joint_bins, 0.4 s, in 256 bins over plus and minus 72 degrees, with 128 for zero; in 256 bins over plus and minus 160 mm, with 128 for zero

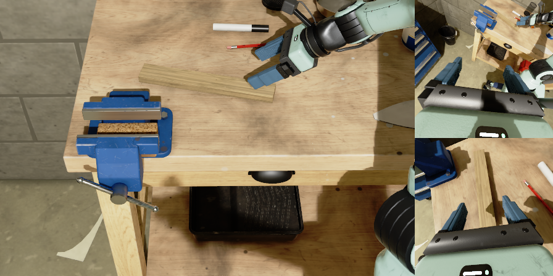R joints -20 -21 -90 112 51 36 71, 153 -606 75, 75 -17 -64, -23 -97 0, 80. L joints -40 -17 -19 105 20 64 119, 272 70 308, 20 -77 -61, -95 -30 7, 94. Torso joints 285. Camera 264 297 864, 0 -67 -75, -100 1 0

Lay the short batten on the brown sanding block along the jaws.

127 128 128 128 128 128 128 217 128 128 128 128 128 128 128 255 128
